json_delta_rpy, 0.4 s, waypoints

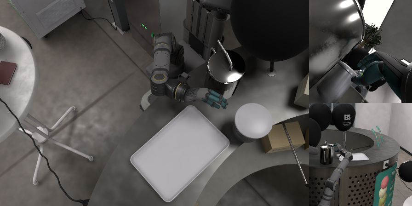R 232 440 1386, -35 83 -43, -17 39 90, 31, tips 13 18 104, 18 61 105, 3 61 105. Camera 578 606 2329, -19 -31 -93, -76 64 -6

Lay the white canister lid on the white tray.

{"arm": {"position": {"x": -19.5, "y": 53.2, "z": 3.7}, "rotation": {"roll": 1.0, "pitch": 0.8, "yaw": 0.1}, "thumb": {"thumb_x": 0.4, "thumb_y": -0.5, "thumb_z": -0.2}, "index": {"index_x": 0.0, "index_y": 0.2, "index_z": 0.0}, "middle": {"middle_x": 0.0, "middle_y": -0.4, "middle_z": -0.2}}}
